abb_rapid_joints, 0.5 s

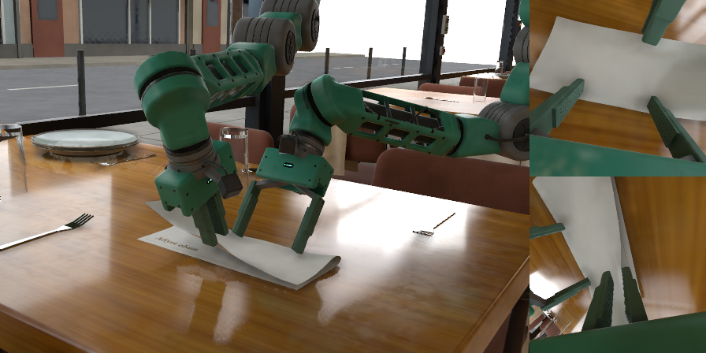R joints -13 37 26 25 131 142 54, 523 -83 30, -39 3 -92, 92 -8 -39, 16. L joints -44 -17 29 91 132 89 13, 429 -49 17, 58 -5 -81, -8 -100 0, 104. Torso joints 269. Base. Camera 1216 404 333, -84 -49 -24, -52 86 4
T_ROB_R: MoveAbsJ [-13.4,36.8,25.9,25.4,131.4,142.4,53.7], vmax, fine, tool0;
T_ROB_R: g_MoveTo 15.6;
T_ROB_L: MoveAbsJ [-43.6,-17.5,29.3,91.0,131.6,89.0,13.1], vmax, fine, tool0;
T_ROB_L: g_MoveTo 103.9;
Set_torso [269.4];
Set_base [0.0,0.0,0.0];

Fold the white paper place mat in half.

T_ROB_R: MoveAbsJ [-9.9,7.6,59.2,40.3,117.5,153.6,40.8], vmax, fine, tool0;
T_ROB_R: g_MoveTo 49.6;
T_ROB_L: MoveAbsJ [-38.5,-18.7,34.0,93.1,133.0,100.5,0.9], vmax, fine, tool0;
T_ROB_L: g_MoveTo 104.0;
Set_base [-0.1,0.0,0.0];
